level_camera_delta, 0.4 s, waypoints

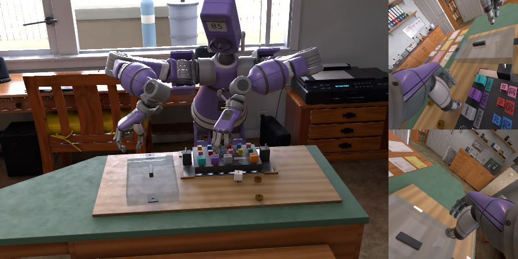R -238 651 1307, 0 100 0, -99 0 -14, 35, tips 15 22 124, 24 72 125, 7 72 126, -10 40 66. L 84 663 1310, 1 100 -2, 54 1 84, 41, tips 15 -19 124, 23 -74 126, 6 -74 125, -10 -40 66. Base. Camera 1633, -1 41 91, 100 2 0

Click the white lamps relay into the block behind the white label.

R500500500500500500501t500500500m500500500r500500499 L521509480501552500501t500501500i500500500m500499499r500500500
